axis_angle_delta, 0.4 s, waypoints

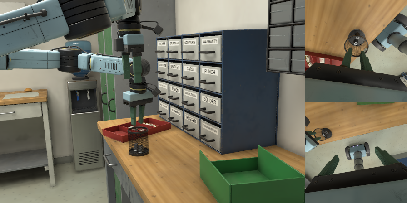R 481 -69 331, 0 0 -100, 0 -100 0, 110. L 556 163 132, -5 11 -99, -93 -37 0, 25. Camera 256 -906 420, 32 93 -19, 94 -33 -4

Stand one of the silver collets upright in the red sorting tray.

right position: 0.0 0.0 0.0
left position: -0.1 0.1 -0.8
